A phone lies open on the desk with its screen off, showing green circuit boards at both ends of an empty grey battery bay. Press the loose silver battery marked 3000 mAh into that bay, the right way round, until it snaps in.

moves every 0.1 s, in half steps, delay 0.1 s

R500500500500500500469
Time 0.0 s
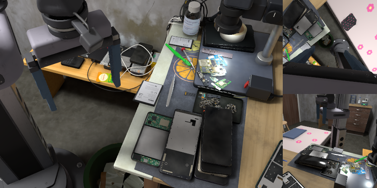C551 R471620343499600499410499456128e409507355

R503502504500486500500
R507504509500464500500
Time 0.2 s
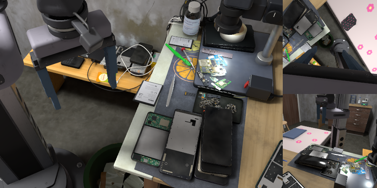C551 R471620343499600499411499455097e409507355

R517510520500444500500
R527518530500428498500
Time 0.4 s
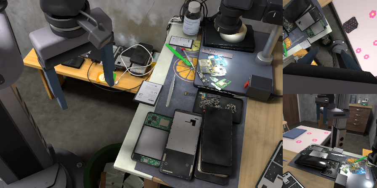C551 R473621345500600499424499435097e411507356

R534522535500420498500
R534524535498418500500
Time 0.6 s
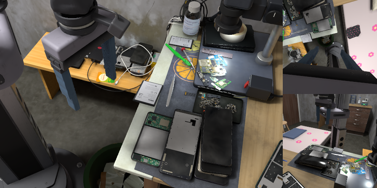C551 R476623348500600499441499419097e413508356

R534524535498416500500
R534524537500416498500
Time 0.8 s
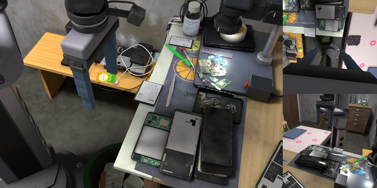C551 R480625352500600498469498405097e417509357

R532526535500418498500
R532526535500418498500
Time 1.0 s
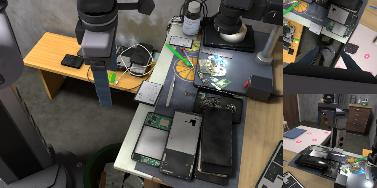C551 R484628356501600498501498400097e421511358

R532526535500418500500
R532528535498418500500
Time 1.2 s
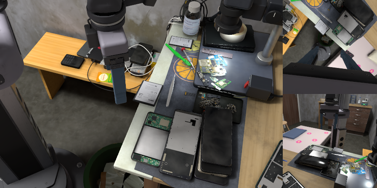C551 R488632361501600499540498408097e427514360

R532530534498418498500
R532530534498416498500
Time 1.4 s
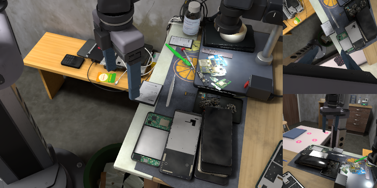C551 R491635365501600498566498425097e431517362

R529530532498416498500
R529532532498418500500
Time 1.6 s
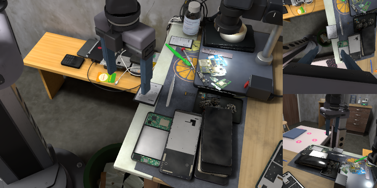C551 R495639369502600498587497450097e434519364

R529534532498418500500
R527536530498418500500
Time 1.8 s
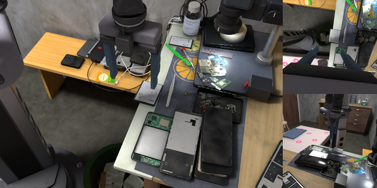C551 R498642372502600497598498480097e438523366

R525538529498418500500
R524540527498418498500
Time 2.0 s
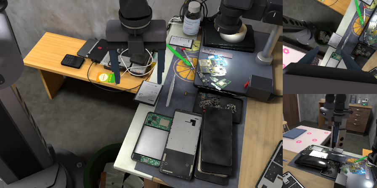C551 R501647375502600497599498512097e442526368

R522544523498418498500
R520546521498416500500
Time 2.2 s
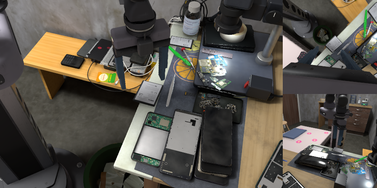C551 R503651378503600497591499542097e445530370

R515544516498416500500
R510538511498418500500
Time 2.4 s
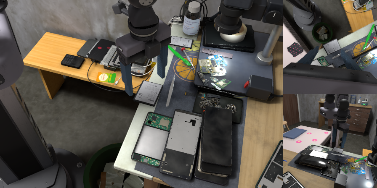C551 R505657380503600497573500569097e447534371

R505530505496428501500
R502520502498446498500
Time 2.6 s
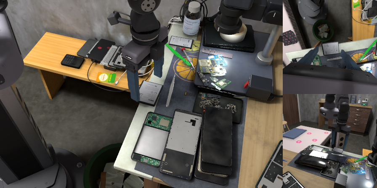C551 R505659381503600497555501583097e448535372

R502510500500468498500
R500502498500488500500
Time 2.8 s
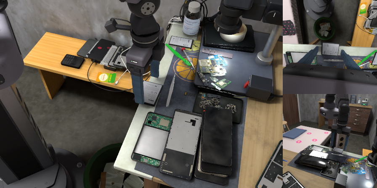C551 R506661381504600497539501592097e449537372

hold
hold
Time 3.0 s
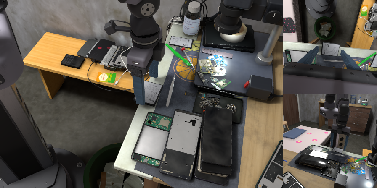C551 R506661381504600497537501593097e449537372

R502510502500500502500
R503520504502500502500
R502522502502500502500
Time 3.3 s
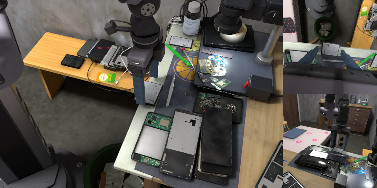C551 R506663381503600497536501593097e451539372

R502516500
R500508500
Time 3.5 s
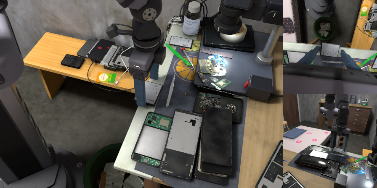C551 R506665381503600498536501593097e452540372

R500502502
hold
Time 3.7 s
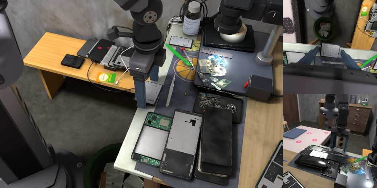C551 R506666381503600498536501593097e452540372

hold
R500500500500500500460
R500500500500500500460
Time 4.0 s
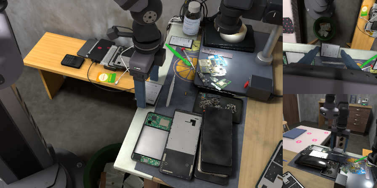C551 R506666381503600498536501593097e452540372

R500500500500500500460
R500500500500500500490
